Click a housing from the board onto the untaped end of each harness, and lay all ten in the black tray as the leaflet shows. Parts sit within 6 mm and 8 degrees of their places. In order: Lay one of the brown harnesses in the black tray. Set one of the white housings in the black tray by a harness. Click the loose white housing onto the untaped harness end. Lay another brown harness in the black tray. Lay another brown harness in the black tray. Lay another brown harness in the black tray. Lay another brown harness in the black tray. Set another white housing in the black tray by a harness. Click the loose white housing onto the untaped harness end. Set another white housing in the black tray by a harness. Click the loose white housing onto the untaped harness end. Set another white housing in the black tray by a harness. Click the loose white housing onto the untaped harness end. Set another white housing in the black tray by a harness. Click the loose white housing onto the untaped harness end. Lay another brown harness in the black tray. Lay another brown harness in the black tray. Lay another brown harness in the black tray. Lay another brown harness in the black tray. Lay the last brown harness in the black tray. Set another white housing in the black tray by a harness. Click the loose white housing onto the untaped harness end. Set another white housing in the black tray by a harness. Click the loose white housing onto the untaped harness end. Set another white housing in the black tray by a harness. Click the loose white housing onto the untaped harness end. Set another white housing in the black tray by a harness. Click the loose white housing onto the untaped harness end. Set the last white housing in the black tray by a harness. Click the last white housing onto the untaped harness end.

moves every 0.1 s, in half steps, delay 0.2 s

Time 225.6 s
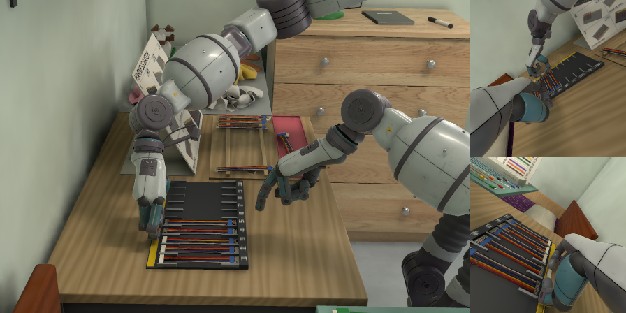C525 R462672522500600495495495400013t525534633i526580636m508555582e533573621 L537653519501600500600499501000t544404617i540364650m507450581e648629446

Rm500500507
Rm500500505
Rm500500504
hold
R500498500 L497502500
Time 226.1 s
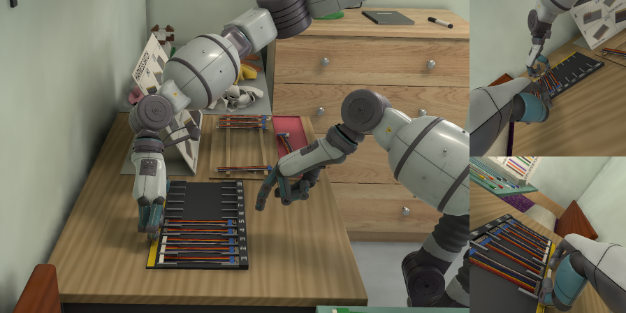C525 R462672522500600495495495400014t525534633i525583636m508554591e533573621 L536653519501600500600499501000t544404617i540364650m507450581e648629446

R500488500 L482508501
R500478500 L466514501
Re486468505 L472512501
R500494500498500499500e482458494 L487506500
Re483456487
Re484458485
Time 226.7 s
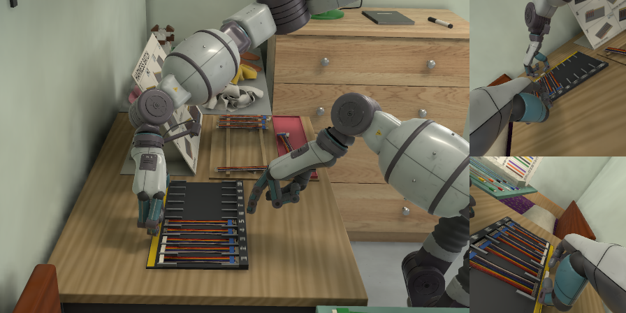C525 R462669522500600495495495400014t525534633i525583636m508554593e532570622 L532655519501600500600499501000t544404617i540364650m507450581e644630448

R501500498e486460482
Re486462482
Re488462480
Re490464477
Re491466475
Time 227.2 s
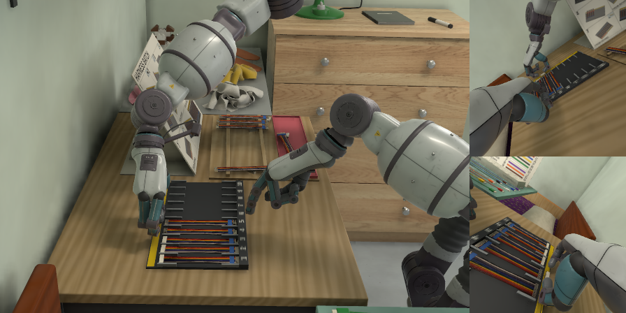C525 R462669522500600494495494400014t525534633i525583636m508554593e528559618 L531655519501600500600499501000t544404617i540364650m507450581e644630448

Re492466474
Re492468474
Re492470474
R500500500e494470472
Re495472471 L500500500
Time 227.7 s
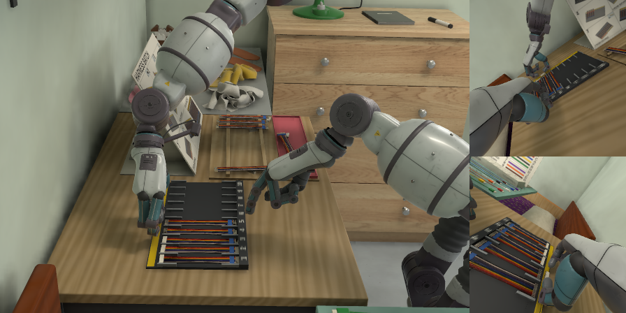C525 R462669522500600494495494400014t525534633i525583636m508554593e526550612 L531655519501600500600499501000t544404617i540364650m507450581e644630448

Re497472468
R501500498501504498500t500498500i500501499e498474470 L494502501
R507498485503518500500t500495500i500505499e496474489 L466516501
R516502469503536500500t499492501i499507499e496476505 L438530502
R522500452503554500500t499494500i499506500e495466496 L442532503
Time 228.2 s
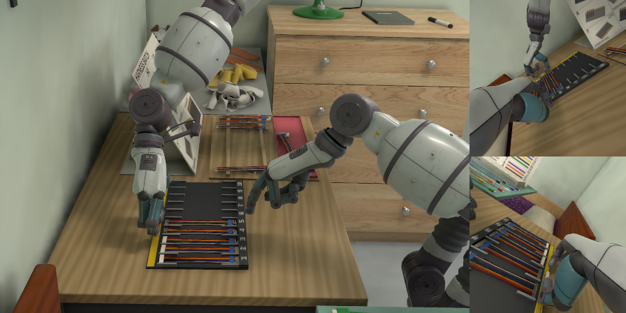C525 R462669522500600494494494400015t525534633i526583636m508554593e524543605 L531655519501600500600499501000t544404617i540364650m507450581e644630448

R523496444503562500500e498454470 L466526501
R523498454502546501500 L490518500
R516496472500526503500t500499500
R507498488500516503500 L500502500
R503498487499512502500
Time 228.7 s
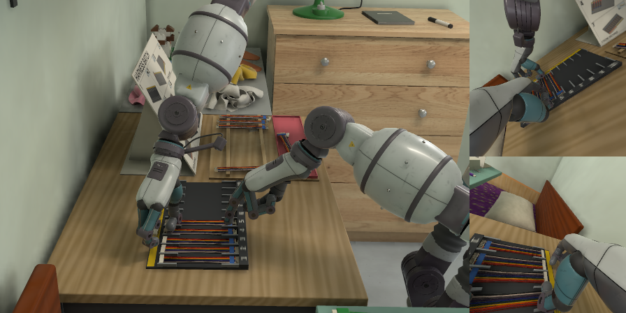C525 R466669511500600496455497411025t524526633i525590635m508554593e524535600 L520662519501600500600499501000t544404617i540364650m507450581e637632451

R501500488500512500500
R506502489501514498500e501496488 L500502500
R509502489503514500500
R509502489503514500500 L500502500
R509502489501514498500
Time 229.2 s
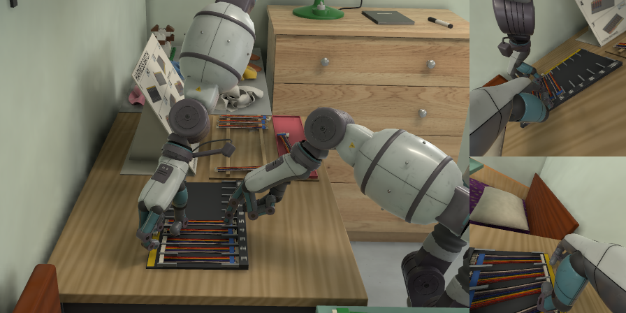C525 R467668508498600496444496417026t524526633i525590635m508554593e524531596 L520662519501600500600499501000t544404617i540364650m507450581e637632451

R505500491500514500500e499508504 L497502500
R506500489500516500500e498510509
R509500485500532500500e500528523
R512500481503556500500e501558541 L500502500
R508498503503570500500e505584562 L500502500500498500500
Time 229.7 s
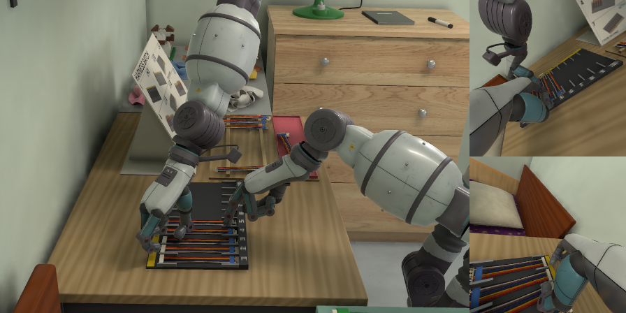C525 R469669506499600497433497425026t524526633i525590635m508554593e524533596 L520663519501600500600499501000t544404617i540364650m507450581e637632451

R500502536502574497500e511598574
R483496568503566500500e517594586
R478500587502554501500e519578583
R481504576502536501500e512546563 L500502500
R484500553502522501500e506514535
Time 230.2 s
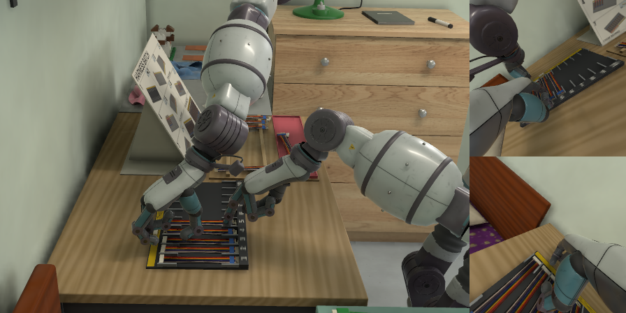C525 R470668510500600500404500472026t524526633i525590635m508554593e526552611 L520663519501600500600499502000t544404617i540364650m507450581e637632452

R492502527500510500500e503502515
R495500514500506500500
R495498509
hold
hold
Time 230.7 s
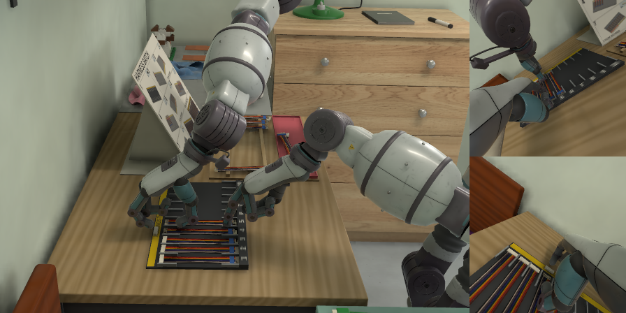C525 R467668523500600499400500492026t524526633i525590635m508554593e528557621 L520663519501600500600499502000t544404617i540364650m507450581e637632452

hold
hold
R496504502502498494500 L500514503
R495508504501498488500 L502526504
R493512502501498486500 L505534504
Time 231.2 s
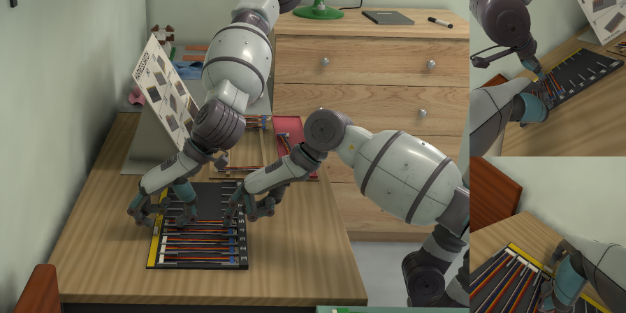C525 R467669524500600500400500492026t524526633i525590635m508554593e528557621 L520663519501600500600499502000t544404617i540364650m507450581e637632452

R496514502500498490500 L507534501e514500495
R500510500499498494500 L511534499
L515538497
L510534497i500505502
L504528498i500507503
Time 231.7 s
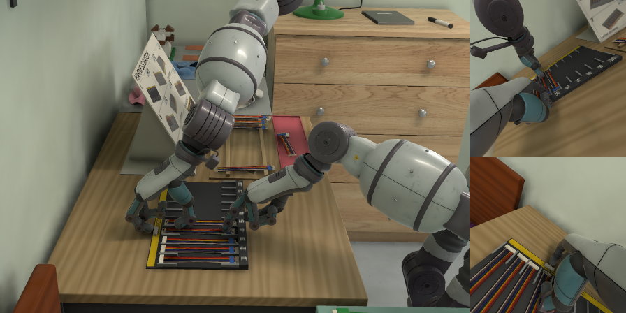C525 R466671524509600501401509490026t524526633i525590635m508554593e528558620 L521669520497600501600503502000t544404617i540357646m507450581e641632452

Li500510504
Li500512505
Li500514506
Li500515507
R494500501 Li499516507
Li499517508
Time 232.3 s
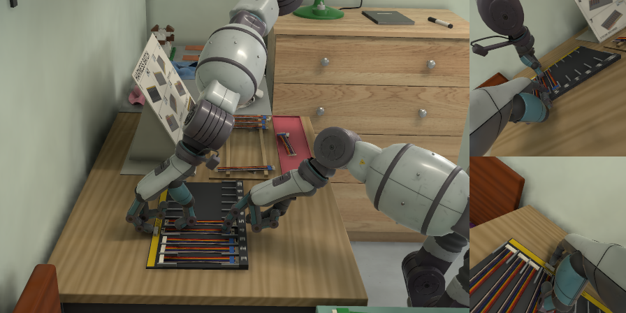C525 R466671524509600501401509490026t524526633i525590635m508554593e528558620 L522670520494600501600506502000t544404617i541354644m507450581e644632451

R494500501 Li499518508
Li499519508
Li499520508
Li498521508
R500500500 Li498523508
R506500499 Li498524508
R511500499 Li498525508
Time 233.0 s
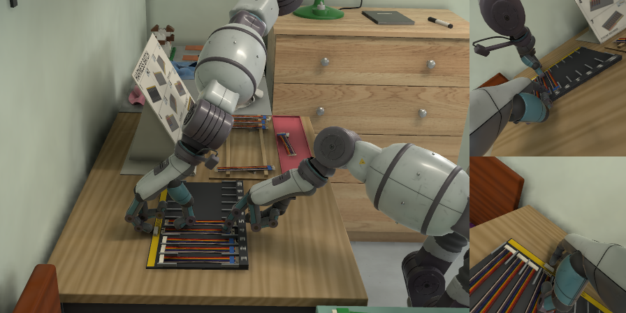C525 R466671524509600500401509490026t524526633i525590635m508554593e528558620 L521670520494600502600506503000t544404617i541357647m507450581e644632452

R514502498e499494502 Li497526508
R516502499500500503500 Li497528508
R516502499501500506500 Li497529508
R517506501500500510500 Li497529508
R514508501499500512500 Li497529508
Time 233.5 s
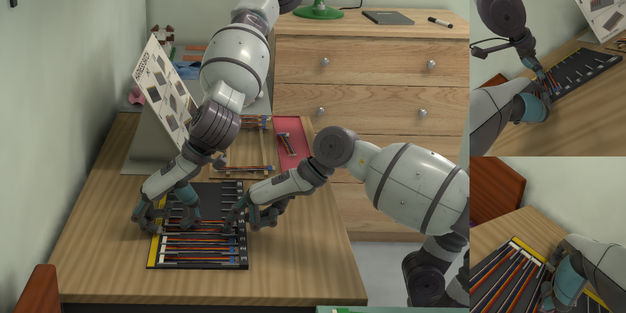C525 R469671524507600500401507490027t524526633i525591635m508554593e528558621 L521670520493600502600507503000t544404617i541360648m507450581e644632452

R513508500500500510500
R506506499501500506500 Li497526506
Ri501496500
Rt501500501
Ri501495500
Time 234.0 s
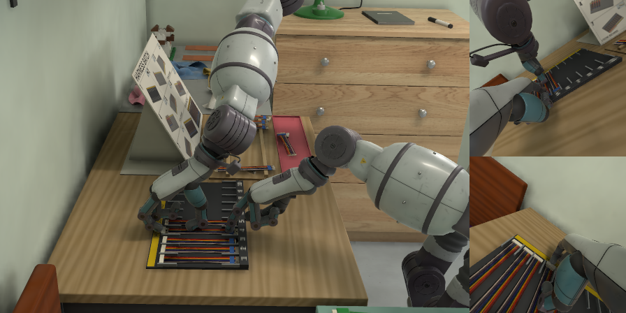C525 R472672524499600500400499490027t524526633i524593635m508554593e529560623 L521669520492600502600508503000t544404617i541365650m507450581e644632451

Ri500494499
R506508499 Li496524505
R511508499
R518508499t501499501i501493499
R521508499e499500504
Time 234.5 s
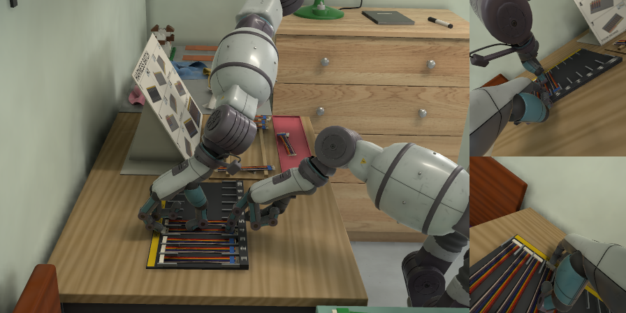C525 R472672524499600500400499490027t524527633i524593636m508554593e529560623 L521669520492600502600508503000t544404617i540365650m507450581e644632451

R524510498i501490498e500500503
R527512498i502487497e500502503 Li497523505
R527512498t500499500i502484497
Ri503481496
Rt499499500i503478495 Li497522506
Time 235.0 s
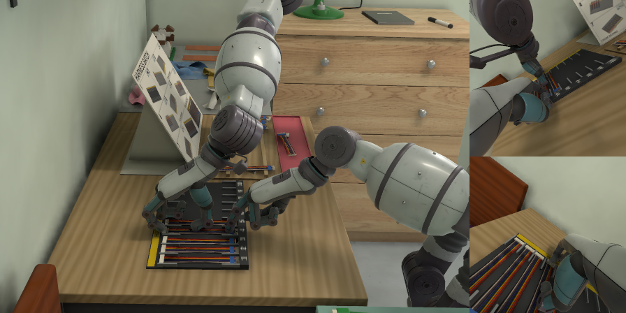C525 R475671524498600500400498491031t525526634i523601637m508554593e529559624 L521669520492600502600508502000t544404617i540365650m507450581e644632451

Rt499500500i503475494
R514512498t499500501i501486499
R507512498t500503500i502486499m500500497 Li497522505
R503514500t500506499i502484498m500499496 Li497522505
R501514498t500507499i502482497m500500496
R501512498i502484497m500500496
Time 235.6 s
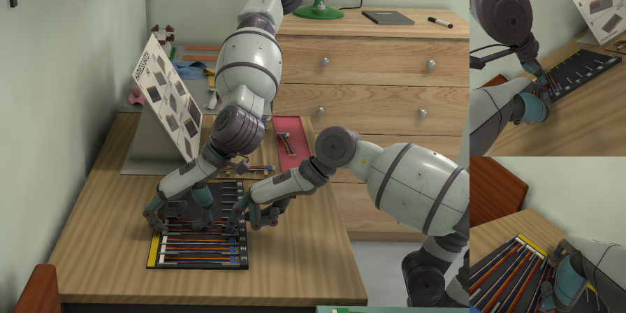C525 R475671524498600500400498491031t524526634i523601637m508554592e529559624 L521669520492600502600508502000t544404617i540365650m507450581e644632451

R501512498501500493500m500500496 Li497521505
R501510498500500490500t500492500i501495498m500500505
R501508498501498488500i501495498 Li498521505
R492504497501498486500i501495498
R480502497502500484500i501494499
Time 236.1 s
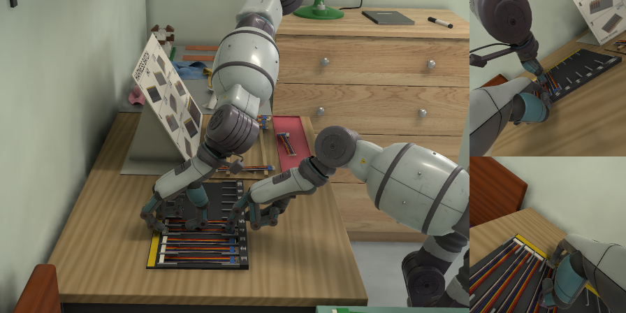C525 R473671525501600500400501491023t524531633i524595636m508554587e528559623 L521669520492600502600508502000t544404617i540365650m507450581e644632451

R474500498501500486500i501494499e495488481 Li497521506
hold
Ri500501500
Ri499503501 Li497520505
R497504500
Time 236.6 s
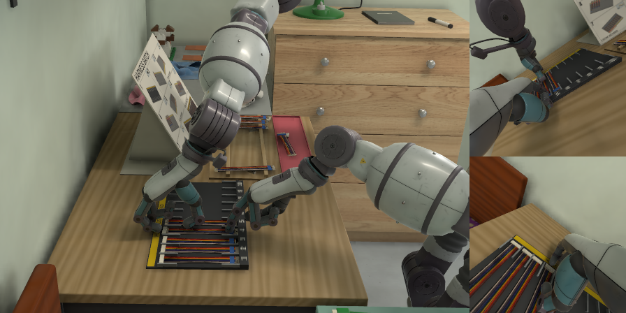C525 R470671524511599501401511490027t524524633i525589634m508554593e527557621 L521669520493600502600507502000t544404617i540365650m507450581e644632451

hold
hold
R498508499 Li498519505
R498510499
hold
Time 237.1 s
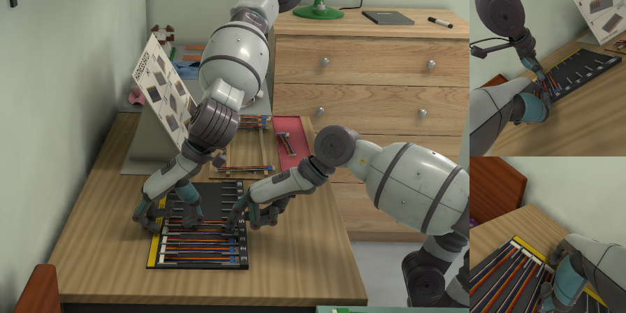C525 R470671524511599501401511490028t524524633i524592635m508554593e528557621 L521669520493600502600507502000t544404617i540365650m507450581e644632451

Li498518504
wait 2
R504508498499500507500i500499500
R510512500499500517500t500504499i500495499m500500498
R517514501499500517500t501509499i502491498m500499496
R520512500499500512500t501513497i502487496
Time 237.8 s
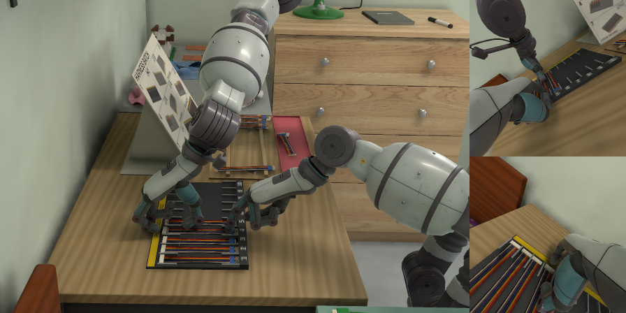C525 R470672524509600501401509490028t524524633i525592635m508554593e528558621 L521669520493600502600507502000t544404617i540364649m507450581e644632451

R521512499t500498501i500501501m500500502
R527514498t499493502 Li497518505
R531514499m500501503e509524515 Li497518505
R530516501t500495502i500495501e512532517
R523518500t500497501i501490500e509526512
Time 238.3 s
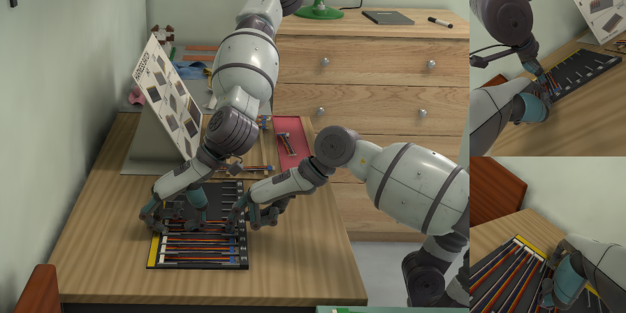C525 R473672524499600500400499491024t524530632i524595635m508554592e529560623 L521669520493600502600507502000t544404617i540365649m507450581e644632451

Ri501485499 Li498519506
Rt500498500i502482498
Ri502480497
Rt501499500i503478497
Rt502499500i504476496
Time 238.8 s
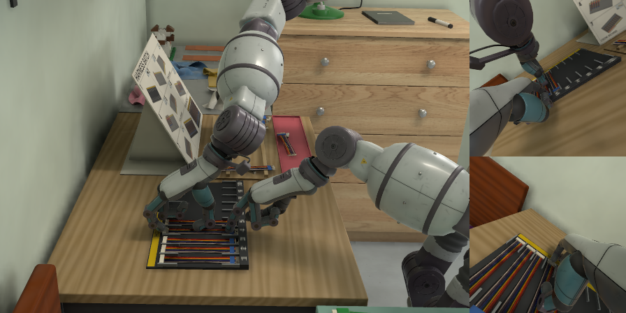C525 R476671524497600499400497490033t524525633i523602636m508554593e530563626 L521669520492600502600508502000t544404617i540364650m507450581e644632451

Rt501500500i504474495
Ri504473494
R518520499t500501500i504472493
Rt500501500i504472492
Rt500501500i504473492
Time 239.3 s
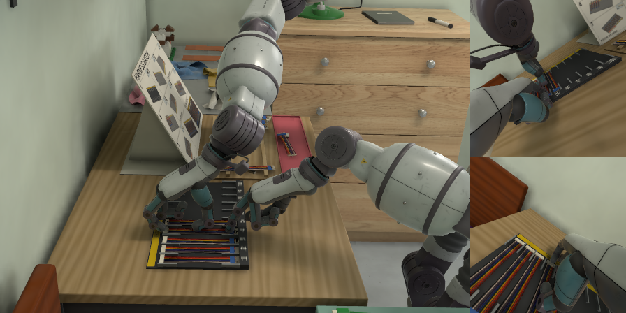C525 R475671524497600499400497491031t525524633i524597637m508554593e530563626 L521669520492600502600508502000t544404617i540364650m507450581e645632451

R523520500t499500501i501488498
R527518498t499502501i500491499m500500497 Li498518505
R531518499t500498500i500494498m501500500
R528518499i501489497m500500501
R523520500i502485497
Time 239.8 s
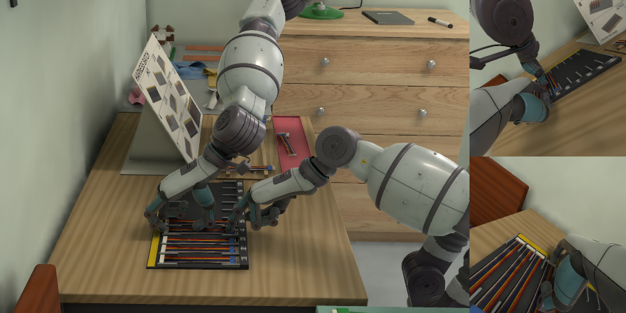C525 R476671524498600499400497490031t524526634i523601637m508554591e530563626 L521669520492600502600508502000t544404617i540364650m507450581e645632451

Rt500499500i503480497
Ri503477496 Li497517504
Rt501500500i503475495
R511518499t499498504i503474498
R503518500t498497504i502472498
R500520500i503472497 Li498517505
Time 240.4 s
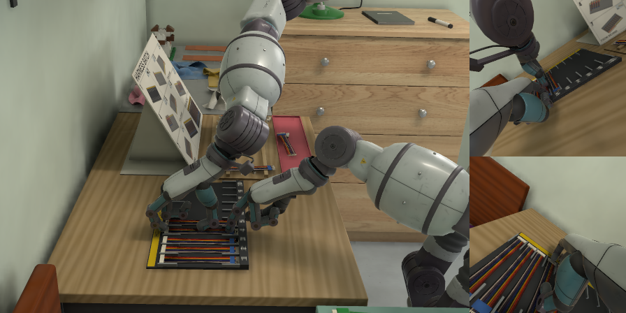C525 R477671524497600499400497490035t525524633i523605636m508554593e530564627 L521669520492600502600508502000t544404617i540364650m507450581e644632451

R503524500t498498503i503473495
R504524501i504474494
R506522499502500494500
R504522501502500491500
R504520501500500490500i503478493
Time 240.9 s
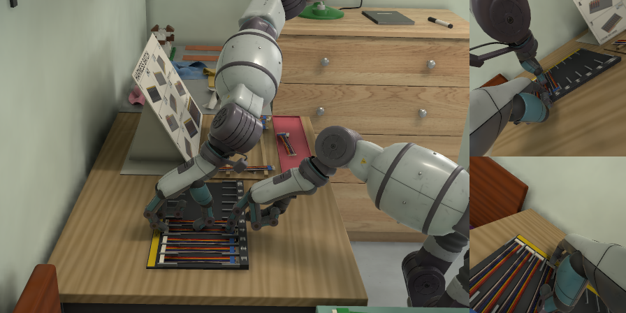C525 R475670524499600500400499490033t523521636i524595639m508554593e530563626 L521669520493600502600507502000t544404617i540363649m507450581e644632451

R503520500500498490500t500500501
R498518499502498491500e499498489
R493516499502500491500t500501500i502483494e498496486
R488512499500500490500i502486495
R491510498502500491500t501502500i502490496
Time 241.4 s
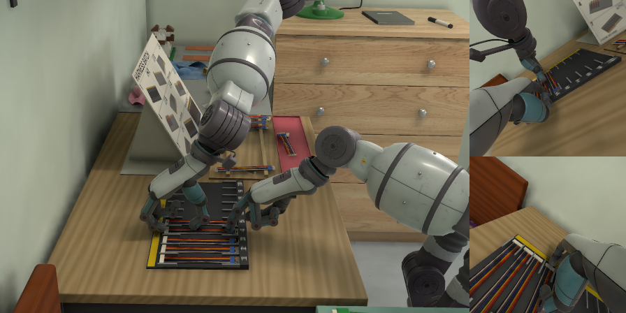C525 R472671524506600501401506490030t523520638i525587637m508554593e529562624 L521669520493600502600507502000t544404617i540364649m507450581e644632451

R498508499501500496500i501494497
Rt501502499i500498498
Rt500501499i499501500
Ri499503501
Ri498505501
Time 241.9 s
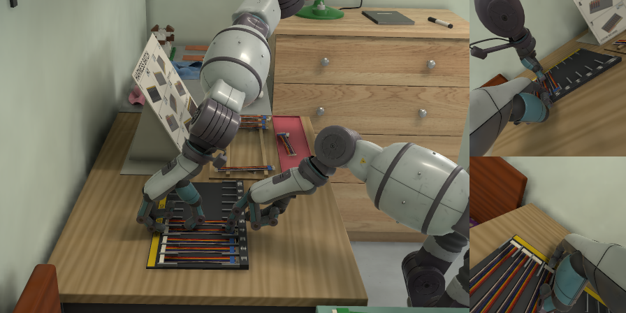C525 R471671524511599501401511491025t524523637i526582635m508554593e529561622 L521669520493600502600507502000t544404617i540364650m507450581e644632451

Rt500499500i498506502
R498508499i498507502
Ri499507502
Ri499507502
Ri499507502 Li498517506
